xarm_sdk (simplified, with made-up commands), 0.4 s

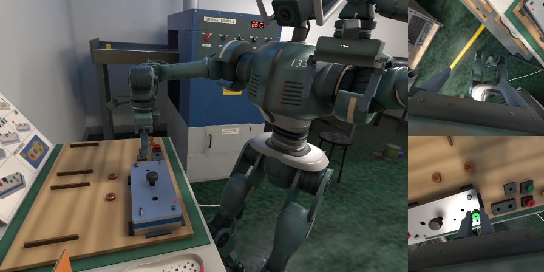R 438 -217 116, -1 0 -100, -52 -85 1, 17. L 215 193 334, 0 0 -100, 0 -100 0, 110. Base. Camera 772 347 444, -66 -63 -40, -71 70 6
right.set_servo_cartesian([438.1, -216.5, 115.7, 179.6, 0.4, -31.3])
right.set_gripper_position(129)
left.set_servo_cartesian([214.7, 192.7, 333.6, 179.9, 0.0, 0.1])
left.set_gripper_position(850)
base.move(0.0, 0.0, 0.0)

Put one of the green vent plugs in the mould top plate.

right.set_servo_cartesian([453.9, -179.5, 98.9, 179.9, 0.0, -32.1])
right.set_gripper_position(2)
left.set_servo_cartesian([214.6, 192.5, 333.7, 179.8, 0.0, 0.1])
